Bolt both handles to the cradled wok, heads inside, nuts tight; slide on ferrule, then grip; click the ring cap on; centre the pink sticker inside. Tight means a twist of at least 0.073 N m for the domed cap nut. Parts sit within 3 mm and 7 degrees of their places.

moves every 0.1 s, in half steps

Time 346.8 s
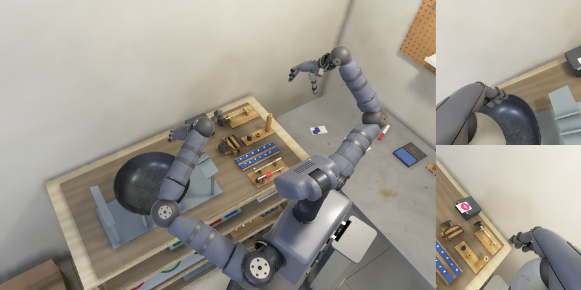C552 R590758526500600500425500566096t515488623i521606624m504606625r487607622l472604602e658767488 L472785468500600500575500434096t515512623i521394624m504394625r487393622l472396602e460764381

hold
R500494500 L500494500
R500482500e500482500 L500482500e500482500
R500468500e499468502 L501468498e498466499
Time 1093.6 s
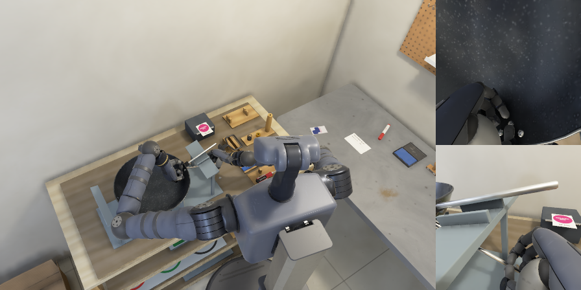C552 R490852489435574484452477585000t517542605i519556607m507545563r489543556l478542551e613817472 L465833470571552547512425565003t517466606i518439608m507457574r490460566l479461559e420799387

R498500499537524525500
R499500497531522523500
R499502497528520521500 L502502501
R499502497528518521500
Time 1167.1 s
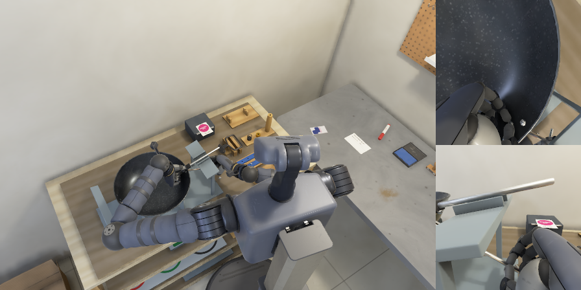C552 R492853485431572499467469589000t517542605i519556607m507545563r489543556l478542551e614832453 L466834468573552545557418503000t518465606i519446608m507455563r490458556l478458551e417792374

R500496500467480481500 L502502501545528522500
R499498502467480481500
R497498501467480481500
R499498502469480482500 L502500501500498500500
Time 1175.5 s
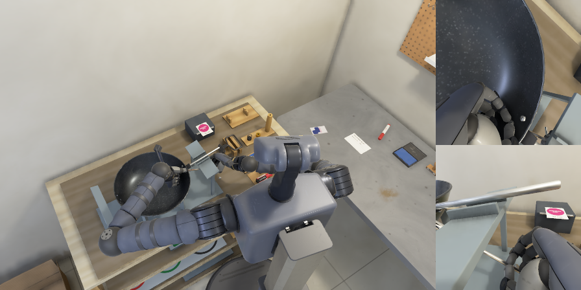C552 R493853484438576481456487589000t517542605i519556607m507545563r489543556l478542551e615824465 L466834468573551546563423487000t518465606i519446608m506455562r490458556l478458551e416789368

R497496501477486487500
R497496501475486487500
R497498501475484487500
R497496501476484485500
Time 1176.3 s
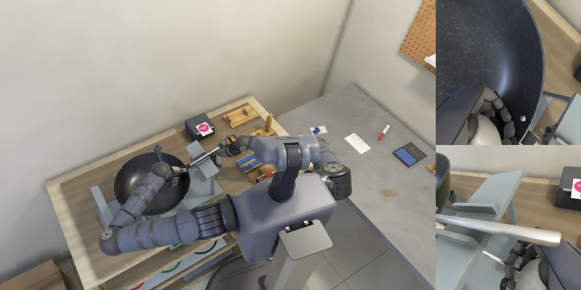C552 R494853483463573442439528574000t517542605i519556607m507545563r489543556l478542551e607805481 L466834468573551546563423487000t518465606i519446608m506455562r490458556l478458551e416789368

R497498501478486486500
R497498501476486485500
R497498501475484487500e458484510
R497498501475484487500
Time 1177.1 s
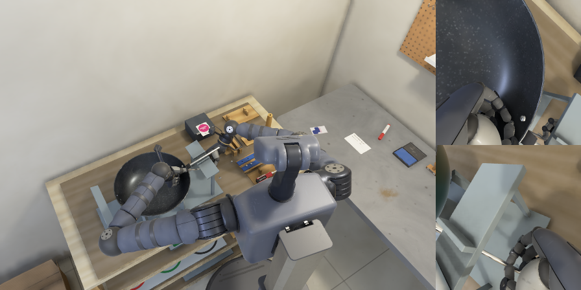C552 R494852483493551414435563543000t517542605i519556607m507545563r489543556l478542551e589801483 L466834468573551546563423487000t518465606i519446608m506455562r490458556l478458551e416789368

R496500498475486487500
R496498498477486487500
R498498499486490492500
hold
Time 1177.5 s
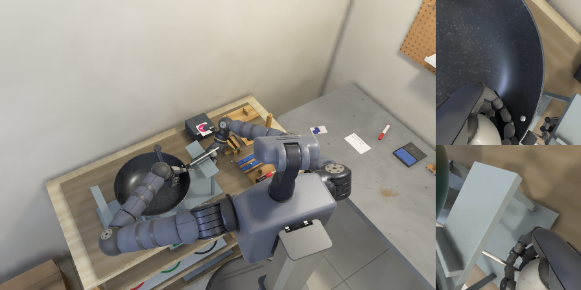C552 R495851483504540408437572529000t517542605i519556607m507545563r489543556l478542551e577799481 L466834468573551546563423487000t518465606i519446608m506455562r490458556l478458551e416789368

R499498497498500499500
hold
R499500497502502501500
R499500497512508508500
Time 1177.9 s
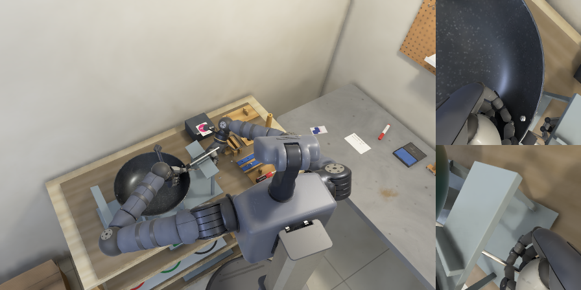C552 R495851483503541409437572530000t517542605i519556607m507545563r489543556l478542551e578799481 L466834468573551546563423487000t518465606i519446608m506455562r490458556l478458551e416789368

R499500497525516513500
R501500498535522520500
R502500496539526524500
R502500496539526524500e583502507
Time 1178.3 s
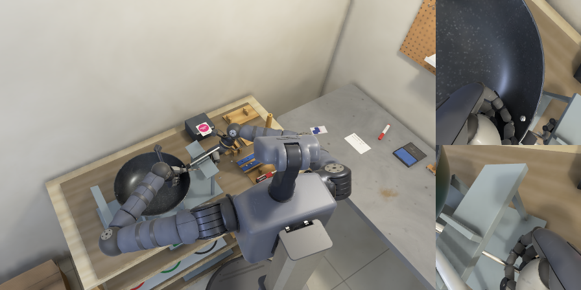C552 R494852483481562424435550557000t517542605i519556607m507545563r489543556l478542551e594802483 L466834468573551546563423487000t518465606i519446608m506455562r490458556l478458551e416789368

R502498496537522521500
R501500498510506507500
R500502500479488488500
R497500503463478479500
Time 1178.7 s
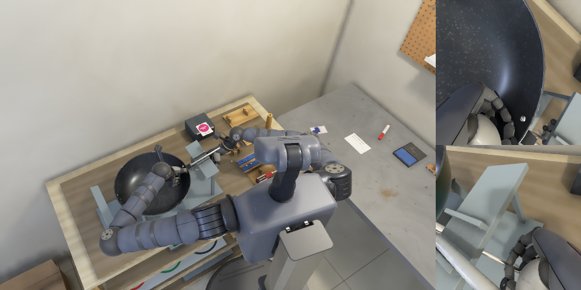C552 R494852482481562424435550557000t517542605i519556607m507545563r489543556l478542551e599801484 L467834468573551546562423487000t518465606i519446608m506455562r490458556l478458551e416789368

R497500503463478479500
R498498499490494493500
R501498498521512512500
R505500498537522521500
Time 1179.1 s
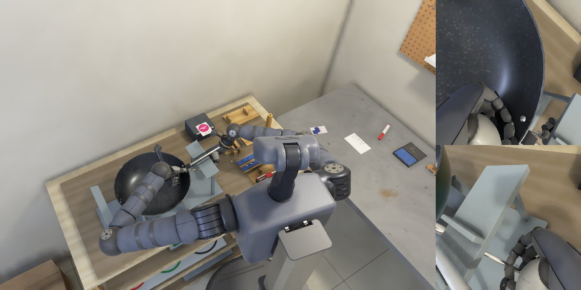C552 R494852483481562424435550557000t517542605i519556607m507545563r489543556l478542551e594801484 L466834468573551546562423487000t518465606i519446608m506455562r490458556l478458551e416789368

R506500496535522520500
R501498498508506506500e516492503
R497500501479488488500
R497500503465478480500
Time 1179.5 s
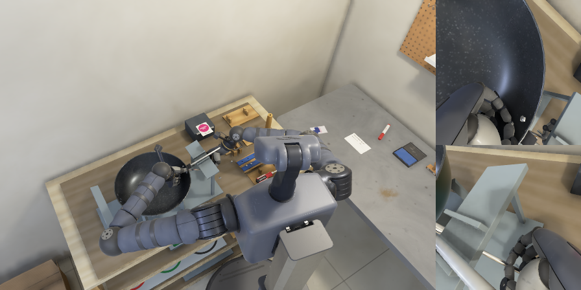C552 R494852482481562424435550557000t517542605i519556607m507545563r489543556l478542551e599800485 L467834468573551546562423487000t517465606i519446608m506455562r490458556l478458551e416789368

R498500499465478480500
R498498499490494493500 Lt499495497r500499500
R500498500521512512500
R503500497537522521500
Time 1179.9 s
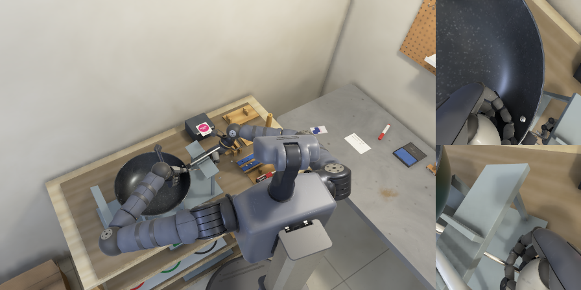C552 R494852483481562424435550557000t517542605i519556607m507545563r489543556l478542551e594800484 L466834468573551546562423487000t517465606i519446608m506455562r490457556l478458551e416789368

R503500497535522520500
R501500498508506506500e515492505
R498502499479488488500
R497500503465478480500
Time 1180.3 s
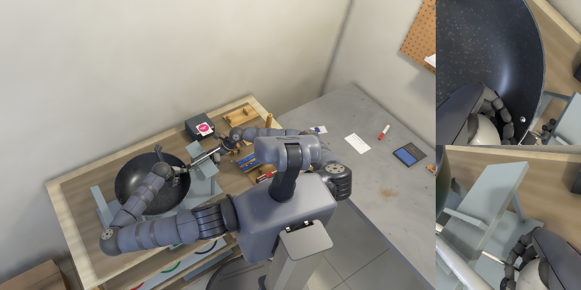C552 R494853482481562424435550557000t517542605i519556607m507545563r489543556l478542551e598799485 L467834468573551546562423487000t516465606i519446608m506455562r490457556l478458551e416789368

R497498501465478480500t505523484i509470469
R501498498490494493500
R501498498519512511500
R503498497521512512500
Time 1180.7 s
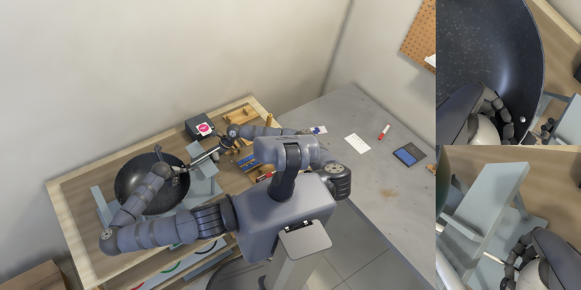C552 R494852482482560422435552555000t517542605i519556607m507545563r489543556l478542551e595799485 L466834468573551546562423487000t516465606i519446608m506455562r490457556l478458551e416789368

R502498496508506506500
R498500499
hold
hold
hold
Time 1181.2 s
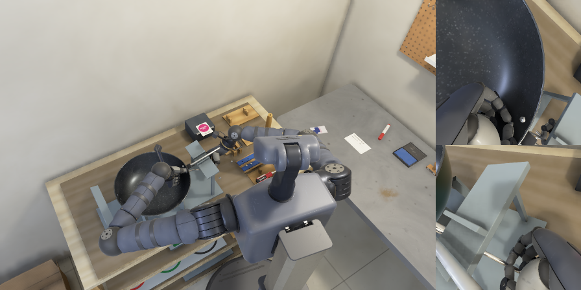C552 R494852482481561423435550557000t517542605i519556607m507545563r489543556l478542551e597799485 L466834468573551546562423487000t516465606i519446608m506455562r490457556l478458551e416789368

R501500503487490490500
R499500502471480481500
R497500501463476479500
R498500499465478480500
